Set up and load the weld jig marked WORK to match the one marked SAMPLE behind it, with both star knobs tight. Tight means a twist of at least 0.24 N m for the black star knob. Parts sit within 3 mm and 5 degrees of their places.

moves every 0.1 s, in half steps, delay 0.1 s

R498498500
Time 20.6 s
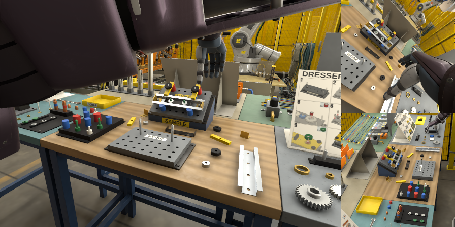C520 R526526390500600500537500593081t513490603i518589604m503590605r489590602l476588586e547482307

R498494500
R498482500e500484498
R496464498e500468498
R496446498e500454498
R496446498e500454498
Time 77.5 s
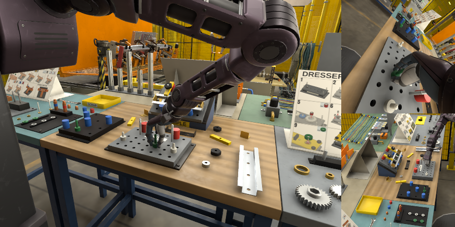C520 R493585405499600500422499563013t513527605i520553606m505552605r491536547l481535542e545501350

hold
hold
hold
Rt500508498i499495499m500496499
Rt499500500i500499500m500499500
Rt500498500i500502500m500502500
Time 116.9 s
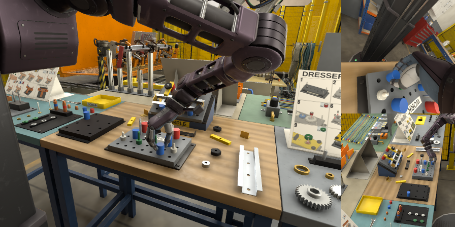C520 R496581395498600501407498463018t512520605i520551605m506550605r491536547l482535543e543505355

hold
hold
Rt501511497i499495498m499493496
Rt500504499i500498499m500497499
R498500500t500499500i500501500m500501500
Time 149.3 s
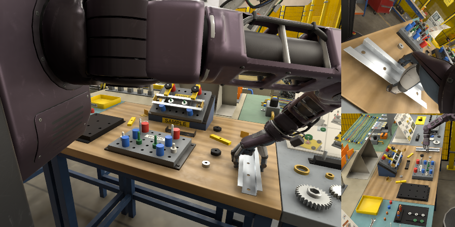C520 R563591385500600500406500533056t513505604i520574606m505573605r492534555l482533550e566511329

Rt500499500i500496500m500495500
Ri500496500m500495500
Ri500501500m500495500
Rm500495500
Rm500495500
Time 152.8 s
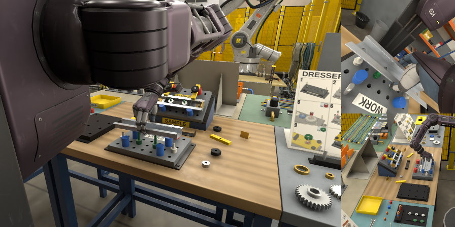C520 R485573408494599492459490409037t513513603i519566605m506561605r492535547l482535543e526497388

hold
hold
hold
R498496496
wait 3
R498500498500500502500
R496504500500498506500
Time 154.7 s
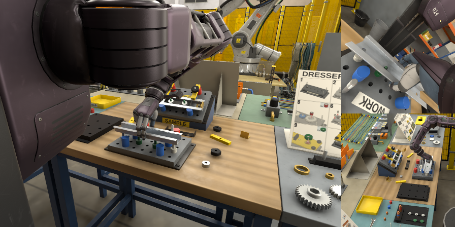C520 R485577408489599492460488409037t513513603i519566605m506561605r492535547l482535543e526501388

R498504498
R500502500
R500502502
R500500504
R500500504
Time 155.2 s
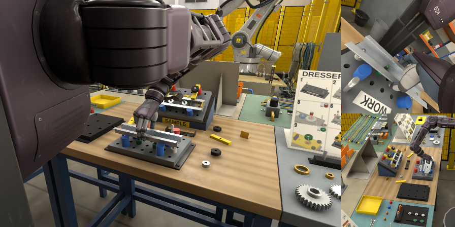C520 R485579408489599492460488409037t513513603i519566605m506561605r492535547l482535543e526502388

hold
R498500498
R496502494
R496502492
R496502492
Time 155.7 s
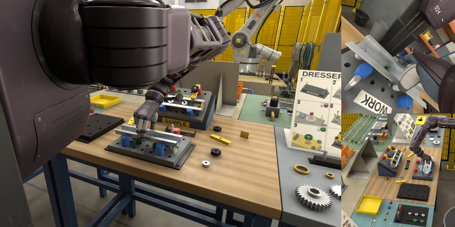C520 R485580408490599492460488409037t513513603i519566605m506561605r492535547l482535543e526503388

R498502496
R498504498
R498506500e490504507
R498508500
R498508500
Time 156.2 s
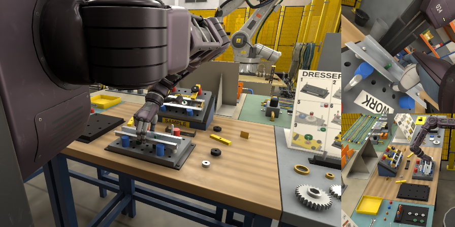C520 R485581408490599491460488409037t513513603i519565605m506561605r492535547l482535543e525504388

R498506500
R498506498
hold
R498500498
Rt501527494i500486498m499484494r500501499
hold
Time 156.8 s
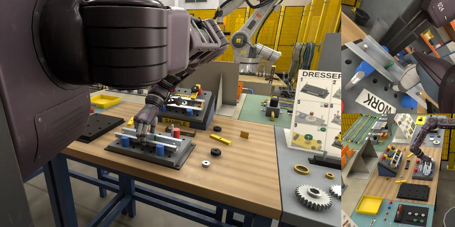C520 R485583408490599492460488409037t513513603i519566605m506561605r492535547l482535543e525505389

hold
R498502498t500514498i499493499m499491497
Rt501500500i499500500m500499500r500499500
Rt500498500i499502500m500502500
Rt500497500i500504500m500504500
Rt500491500i500510500m500514500r500500501l500500501
Rt500486500i500515500m500518500r500499503l501498502
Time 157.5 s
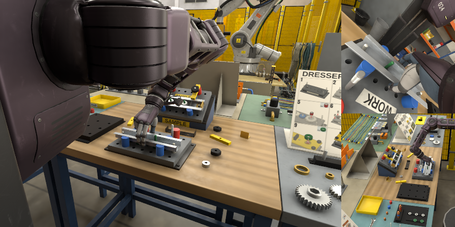C520 R485584408490599492460488409045t513509603i520570605m505564605r492535547l482535543e524505389

Rt500490501i500509501m500513501r500499506l500499504
Rt500497501i500502500m500505500l500499503
hold
Rr500500502l500500501
R500492498r500500502l500500501
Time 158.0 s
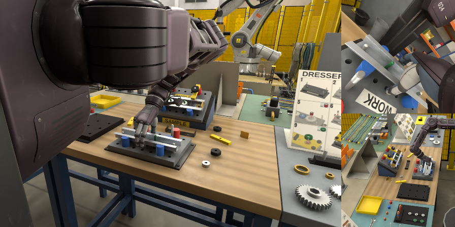C520 R485584408490599492460488409068t513499605i520579605m505579605r492534553l482533547e524505389

R500480498l500500501
R498466498l500500501
R496458498r500500501l500500501
R496458498l501500502e506472496
R498466500e502476498
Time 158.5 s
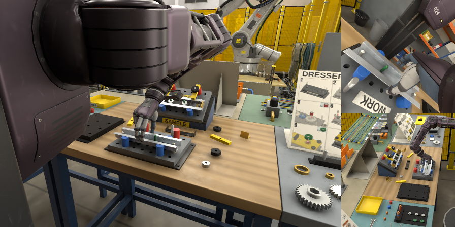C520 R485577408490599492460488409067t513499605i520579605m505579605r492534555l482533548e526502388

R500478500e502484498
R498490498e502494498
Re500498500
hold
hold
R502492508502510498500t500506500i500492500m500494500
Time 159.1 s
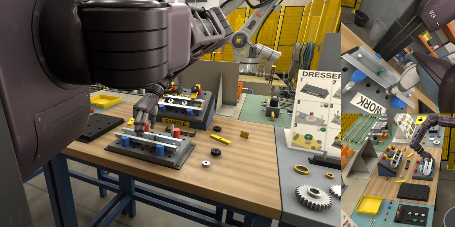C520 R485573408490599492460488409067t513499605i520579605m505579605r492534556l482533550e526499388

R505486520504522498500t500512500i500486500m500488500
R512488533508538494500t500511500i500487500m500488500
R514496543510548491500t500511500i500488500m500488500e527508484
R517500551509554489500t500510500i500488500m500488500e529516482
R517502553509558489500t500510500i500490500m500488500e525518487
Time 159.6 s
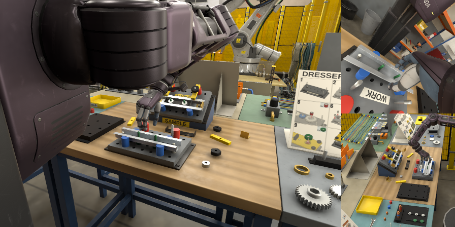C520 R487572414492600498441493419041t513511605i520564605m505566605r492534556l482533550e530498386

R515502555509560487500t500510500i500496500m500495500e521514487
R515502555507560486500t500504500i500497500m500496500e515510489
R517502557507558486500t500504500e512512491
R517500557505558486500t500506498i500497499m500496499e504508498
R515502557503558486500t500501500i501500500m500499500e498512502
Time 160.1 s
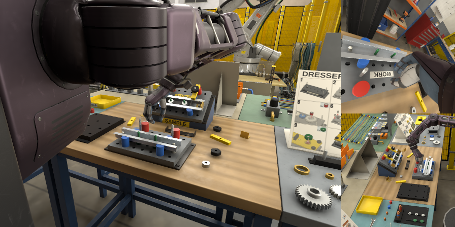C520 R492572428504600505410506457019t513523605i520554605m505555605r492534556l482533550e534502383

R515500557501560484500t500501500e492506504
R515502557501560484500i500501501e485500511
R515506557499560484500e475496515
R517514557499558484500
R515526553497552486500
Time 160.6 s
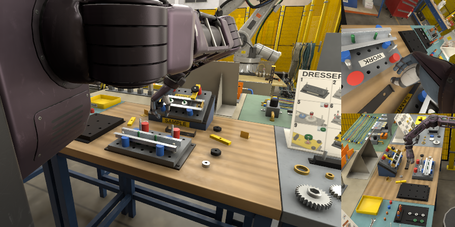C520 R497573443518598500402518505016t513525604i520554606m505553605r492534556l482533550e531503385

R512538541497540490500
R508546528498528492500
R503540512
R498526504
R498512500502500500500
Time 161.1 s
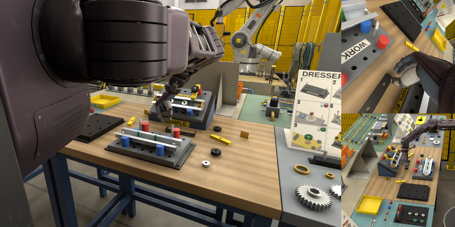C520 R500582451524597490410526534016t513525604i520554606m505553605r492534556l482533550e523509390

hold
hold
hold
R498512498500502498500
R498524498
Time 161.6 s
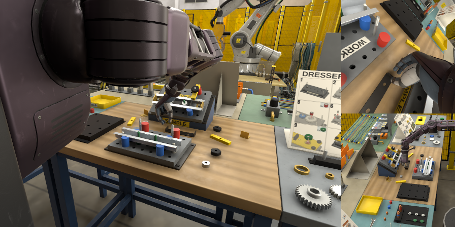C520 R500584452524597491410526534016t513525604i520554606m505553605r492534556l482533550e522510390

R498532498
R498528498
R498522498
R498512498
R498506498
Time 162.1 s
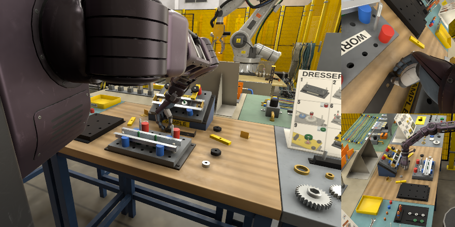C520 R500590452524596490410526535016t513525604i520554606m505553605r492534556l482533550e520515390

R498500498
hold
hold
Rt500505500i500494500m500495500
hold
Rt500505500i500494500m500495500
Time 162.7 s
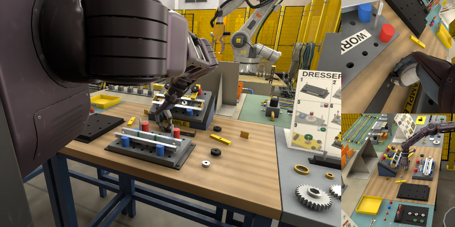C520 R500591451525596490410526535011t513528605i520551606m505551605r492534556l482533550e520516390

Rt500505500i500493500m500495500
Rt500504500i500494500m500495500
Ri500495499m500494500
Rt500507497i499494497m500497498r500500499
Rt502516493i498492496m499495496r500500498l500500498
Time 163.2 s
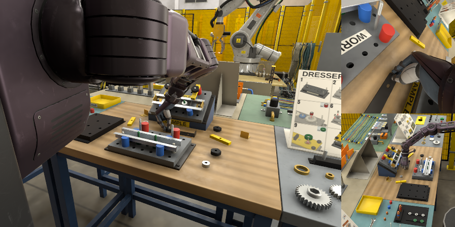C520 R500591451524596490410526535001t513531605i521544606m506544606r492534556l482533550e520516390

R498496498t503523490i497490496m499493495r500500497
R498476498t502521491l500500498
R496450496i496489496m499492496r500500498l500500498
R489420487r500500498
R481402475500502500500t503520491r500500498l501500498
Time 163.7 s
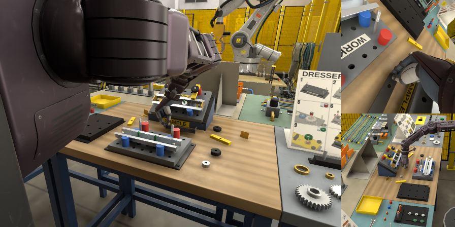C520 R500585451525596491410526535000t512533604i520543606m505544605r492533552l482533547e522513390

R463400456
R448412437r500500498l500500498e535410474
R433438418498502498500e527418472
R427462406496504498500e521440475
R420480400498504498500r500501498l500501499e513456481
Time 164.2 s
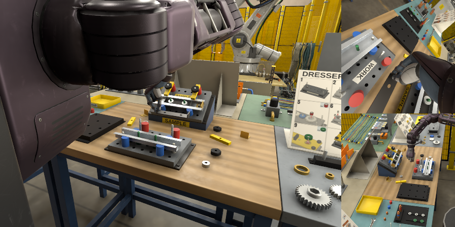C520 R490566438525596491411527537000t512533604i519544606m504544605r492533549l482533544e531493384

R420494402498504498500e505474490
R427506408e496482498
R435516419498502500500e494500504
R455526444m500493496r499501499l500501499e492510508
R472532468
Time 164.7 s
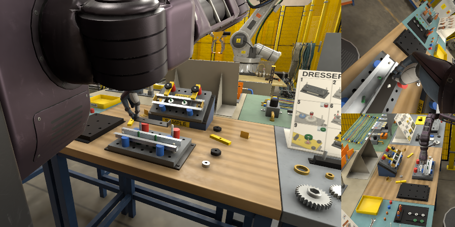C520 R473566417526596490412528538000t512533604i519544606m504544605r492534548l482534544e532486382

R487526485
R494516494
R498508498
hold
hold
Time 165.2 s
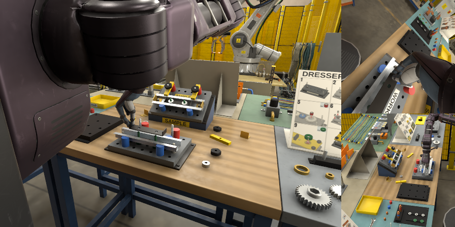C520 R470571414525596489412528538000t512533604i519544606m505544604r491535547l482535543e531489383

hold
R496500498500504496500
R494504498498506494500
R494504498498506494500
R494504498498504496500
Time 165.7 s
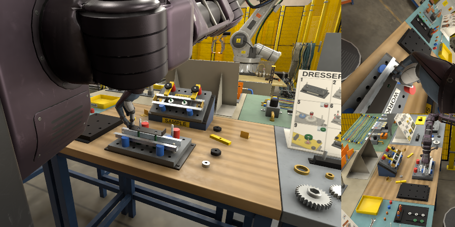C520 R470572414527595487413530540000t512533604i519544606m505544604r491535547l482535543e529489384

hold
hold
hold
hold
R498502500t502520491m500494497r500501500
R498506500500502498500
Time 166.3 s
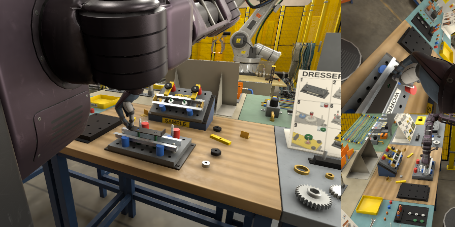C520 R470572414528595487414531541000t512533604i519544606m505544604r491535547l482535543e528489385

R498508500
R498506498500500498500e500512502
R498506498e506516500
R498506498e508520500
R498508498
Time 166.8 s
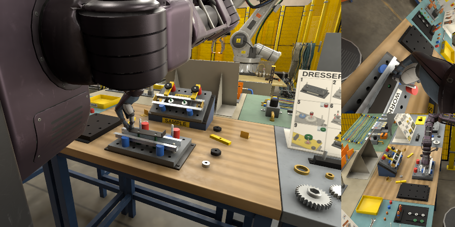C520 R470574414528595486415532541000t512533604i519544606m505545605r491536547l482535543e528491385

R498510498
R498512500
R498512500
R498510500
R498510498
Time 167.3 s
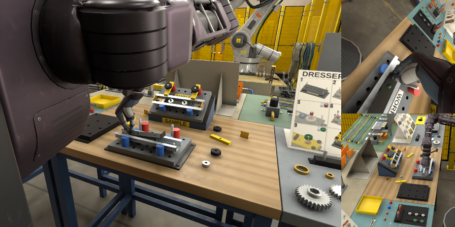C520 R470577414528595486415532542000t512533604i519544606m505545605r491536547l482535543e529494386

R498512498
R498512498
R498512500
R498510500
R498512498
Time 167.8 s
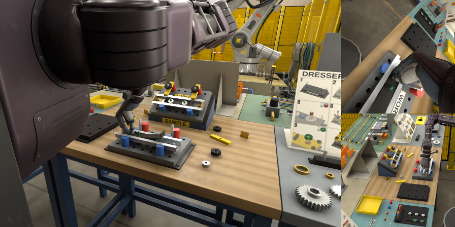C520 R470580414529595486415532542000t512533604i519544606m505545605r491536547l482535543e528496386

R498510498
R498508498
R498500498
hold
hold
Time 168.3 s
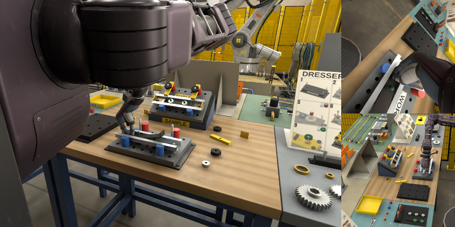C520 R470581414529595486415532542000t512534604i519544606m505545605r491536547l482535543e528497386

hold
hold
hold
R498490498
R498478498
R498470500
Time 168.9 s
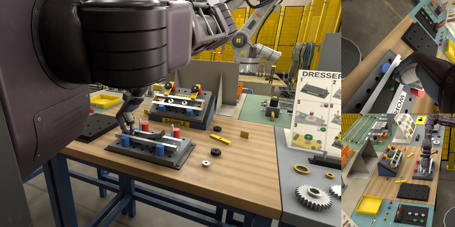C520 R470580414529595486415532542000t512534604i519544606m505545605r491536547l482535543e528496386

R498468498
R498470498
R496472500
R496478500
R498486498
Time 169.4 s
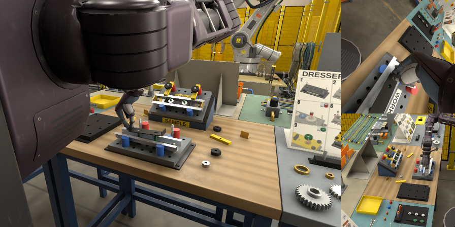C520 R470573415528595486415531542000t512533604i519544606m505545605r491536547l482535543e530493385

hold
hold
hold
R498498498502504502500
R500498498502506506500
R500498498502506508500
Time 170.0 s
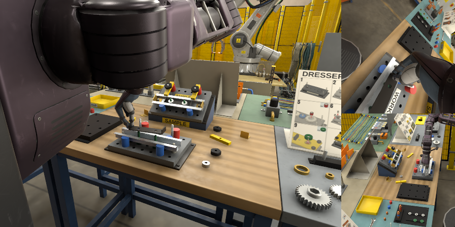C520 R470572414528595486415531542000t512533604i519544606m505545605r491536547l482535543e530492384

R500500498502504506500
hold
hold
hold
R498500498
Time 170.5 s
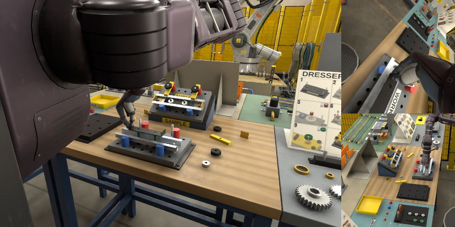C520 R470572414523596487415527545000t512533604i519544606m505545605r491536547l482535543e532492383

R498502498
R498506498500502498500
R498506500
R498506500
R498506498
R498508498
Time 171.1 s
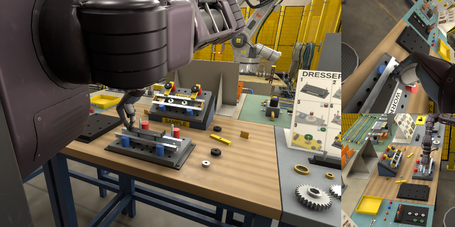C520 R470573415524596487416527546000t512533604i519544606m505545605r491536547l482535543e532493383

R496508498
R496510498
R498510498
R498512498
R498510500
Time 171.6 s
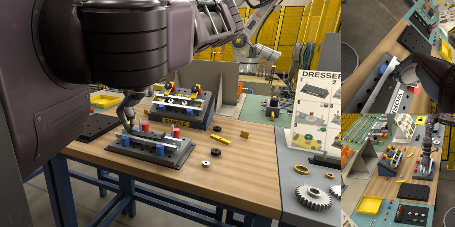C520 R470576414524596487415527546000t512533604i519544606m505545605r491536547l482535543e531495384

R496512498e494502504
R498510498
R498510498
R498512500
R498512500
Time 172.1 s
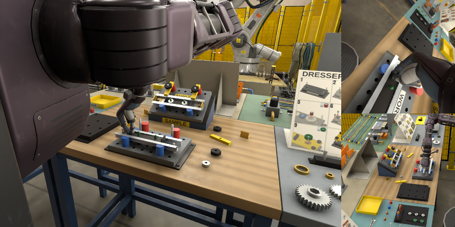C520 R470579414524596487416527546000t512533604i519544606m505545605r491536547l482535543e531496385

R498510498
R498508498
hold
R498498498
hold
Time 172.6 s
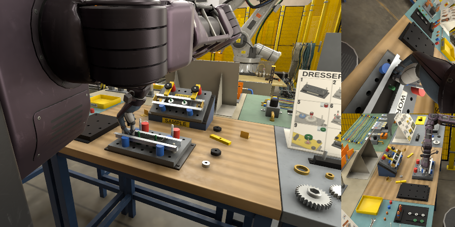C520 R470581414524596487416527546000t511533604i519543606m505544604r491536547l482535543e530497385

hold
hold
hold
hold
Rt504519492
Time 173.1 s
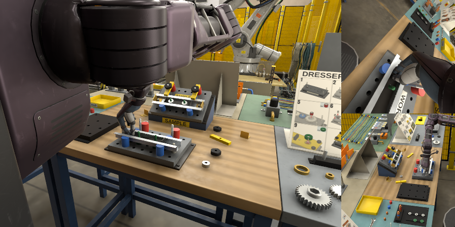C520 R470581414524596487416527546000t511533604i519543606m505545605r491536547l482535543e531497385

R498500498t502509497i500495498m500497499
Rt500499500i500501500m500501500
Rt500498500i500502500m500502500
Rt500496500i499504500m500504500
hold
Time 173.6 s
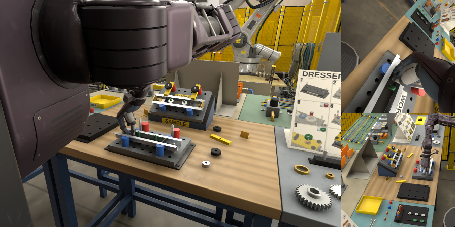C520 R470581414524596487416527546003t511530604i519545606m505546605r491536547l482535543e531497385

Rt500499500i499503500m500502500
Ri500504500m500501500r500500503l500498502
Rt501501500i501503500m500501500r500499503l500499502
Rt501500500l501498505
Rr500500502
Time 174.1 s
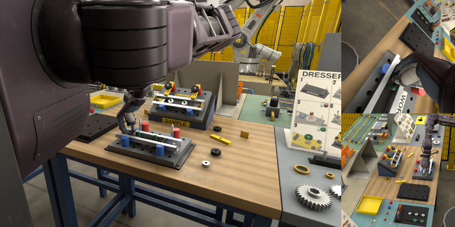C520 R470581414524596487416527546008t512529604i519550606m505549605r491535550l482534545e530497385

R498488498r500500502
R498472498
R498462498r500500502l500500501
R498464498l500500501
R498474498r500500502l500500501
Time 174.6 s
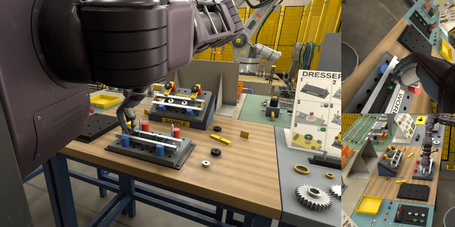C520 R470576414524596487416527546009t512529604i519550606m505550605r492535553l482533548e531495384

R496486500l500500501
hold
Rr500499501
hold
R502496496500498500500t500493500i501507499m500508500
R514480491500496502500t500488500i501512499m500512500r500500501
